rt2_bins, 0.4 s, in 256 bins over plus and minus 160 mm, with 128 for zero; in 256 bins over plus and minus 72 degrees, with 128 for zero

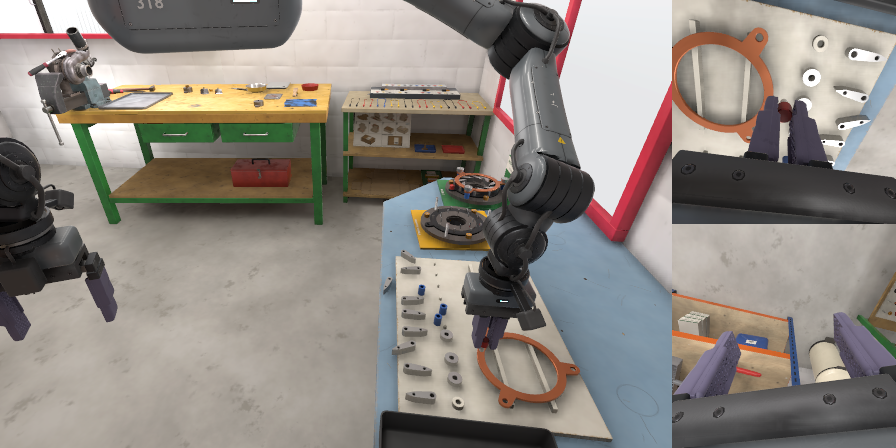R 307 -243 259, 0 0 -100, 0 100 0, 94. L 413 365 119, 0 0 -100, -41 -91 0, 14. Base. Camera 753 -5 613, -82 25 -52, 30 95 -1

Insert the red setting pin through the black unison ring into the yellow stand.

0 128 128 128 128 128 128 0 43 160 128 128 128 130 254 128 128 128
